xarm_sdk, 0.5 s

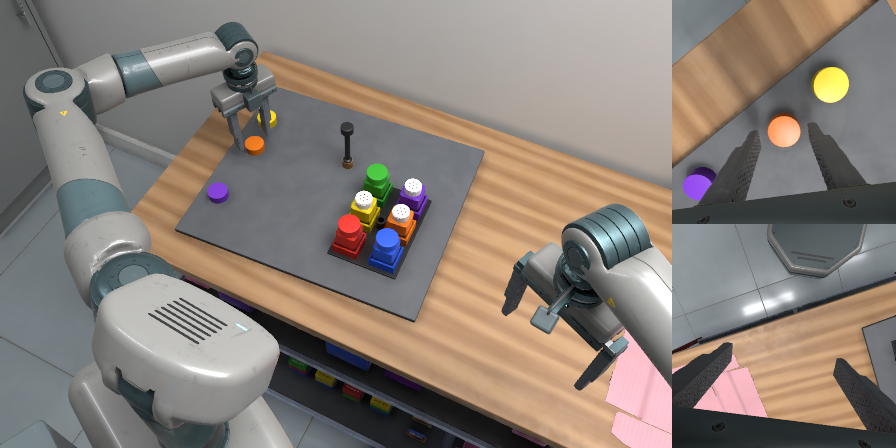R 509 -115 1098, 0 0 -100, 0 100 0, 128. L 476 662 854, 0 0 -100, 100 -1 0, 60. Base. Camera 68 -253 1958, 31 46 -83, 81 -59 -2
right.set_servo_cartesian([509.3, -114.9, 1098.0, -179.9, -0.1, 180.0])
right.set_gripper_position(850)
left.set_servo_cartesian([476.4, 661.9, 854.4, 180.0, -0.1, 89.6])
left.set_gripper_position(400)
base.move(0.0, 0.0, 0.0)

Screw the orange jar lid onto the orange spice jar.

right.set_servo_cartesian([509.5, -114.8, 1098.0, -179.9, -0.1, 180.0])
left.set_servo_cartesian([476.8, 661.4, 829.1, 180.0, -0.1, 89.6])
